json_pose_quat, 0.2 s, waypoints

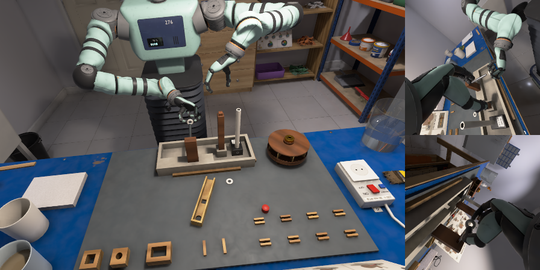R 434 86 131, 94 1 -35, -1 100 -1, 9, tips 14 23 91, 15 54 91, 5 37 56. L 425 201 270, 0 0 -100, -33 94 0, 56, tips 13 -5 105, 18 -74 105, 4 -73 105. Base. Camera 1110 124 650, -75 0 -66, 7 100 -7
{"right": {"position": [0.434, 0.086, 0.131], "rotation": [0.571, -0.005, 0.821, 0.000], "gripper": 0.009, "thumb": [0.014, 0.023, 0.091], "index": [0.015, 0.054, 0.091], "middle": [0.005, 0.037, 0.056]}, "left": {"position": [0.425, 0.201, 0.270], "rotation": [0.001, 0.169, -0.986, 0.001], "gripper": 0.056, "thumb": [0.013, -0.005, 0.105], "index": [0.018, -0.074, 0.105], "middle": [0.004, -0.073, 0.105]}, "base": [0.000, 0.000, 0.000]}

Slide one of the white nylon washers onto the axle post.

{"right": {"position": [0.438, 0.086, 0.132], "rotation": [0.570, -0.006, 0.822, 0.001], "gripper": 0.006, "thumb": [0.015, 0.025, 0.091], "index": [0.016, 0.050, 0.090], "middle": [0.005, 0.037, 0.057]}, "left": {"position": [0.425, 0.201, 0.271], "thumb": [0.012, -0.004, 0.105]}}
